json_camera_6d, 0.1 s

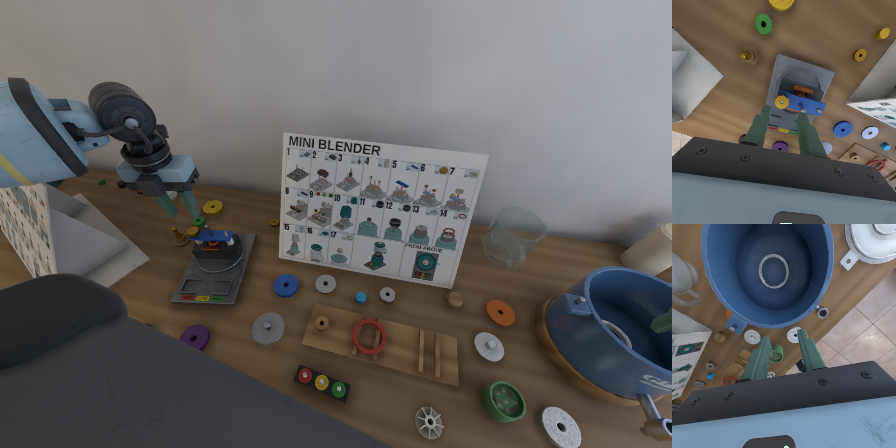R 440 143 328, 0 66 75, 61 59 -52, 38. L -319 -28 548, 0 67 75, 100 0 0, 37. Base. Head 22 48. Camera 554, 0 -67 -74
{"right": {"position": [0.440, 0.143, 0.328], "rotation": [0.789, -0.457, 0.411, 0.615, 0.591, -0.522], "gripper": 0.038}, "left": {"position": [-0.319, -0.028, 0.548], "rotation": [0.000, -0.746, 0.666, 1.000, 0.003, 0.003], "gripper": 0.037}, "base": [0.000, 0.000, 0.000], "head": [0.383, 0.837]}

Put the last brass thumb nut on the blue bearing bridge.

{"right": {"position": [0.440, 0.143, 0.328], "rotation": [0.789, -0.457, 0.411, 0.615, 0.591, -0.522], "gripper": 0.038}, "left": {"position": [-0.314, -0.042, 0.541], "rotation": [-0.164, -0.741, 0.651, 0.986, -0.119, 0.112], "gripper": 0.037}, "base": [0.000, 0.000, 0.000], "head": [0.383, 0.836]}
